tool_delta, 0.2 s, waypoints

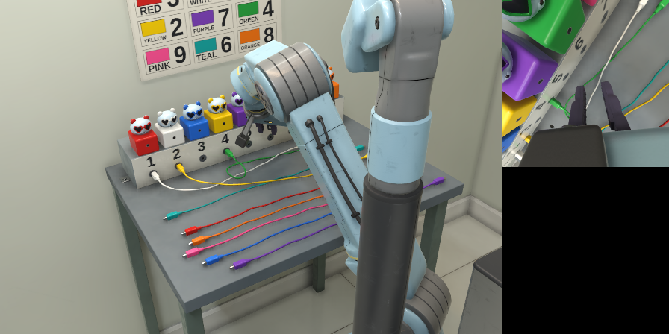R 0 572 1112, 8 86 51, 96 6 -26, 22. Base. Camera 666, -3 52 85, 100 5 0

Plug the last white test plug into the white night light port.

R535541518491501520500
